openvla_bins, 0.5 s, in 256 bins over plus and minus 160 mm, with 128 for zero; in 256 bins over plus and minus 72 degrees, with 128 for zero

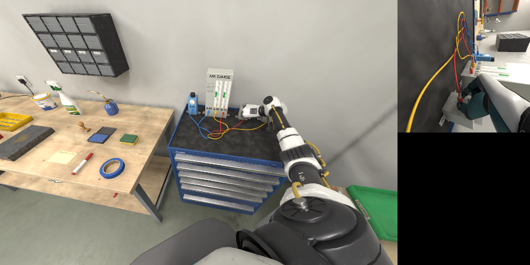R 303 -111 866, 7 -2 100, -100 -6 7, 0, tips 17 37 123, 17 58 126, 6 45 63, -10 43 56, -22 42 51. Base. Camera 574, 0 -72 -69

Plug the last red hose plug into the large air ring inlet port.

125 133 125 128 130 130 1 128 128 128 128 128 128 128 128 128 128 128 128 128 128 128 128 128 128
